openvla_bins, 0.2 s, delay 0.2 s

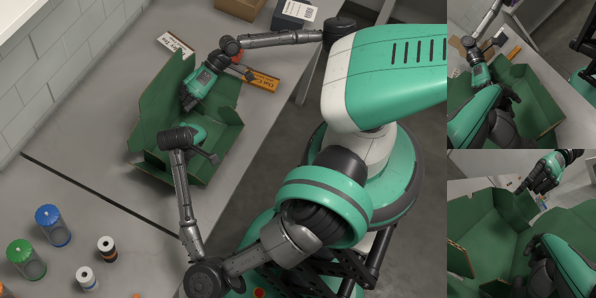R -101 -128 1530, -42 52 75, -47 59 -66, 24, tips 17 20 106, 16 75 108, 6 44 74, -10 40 66, -21 39 59. L -84 15 1371, -16 54 83, -46 70 -55, 51, tips 15 -1 124, 15 -92 125, 6 -43 74, -10 -40 66, -22 -39 60. Base. Camera 1321, 6 -52 -85

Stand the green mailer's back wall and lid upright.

128 128 128 128 128 128 75 128 128 128 128 128 128 128 128 128 128 128 128 128 128 128 128 147 112 124 122 131 136 128 128 128 128 128 128 128 128 128 128 128 128 128 128 128 128 128 128
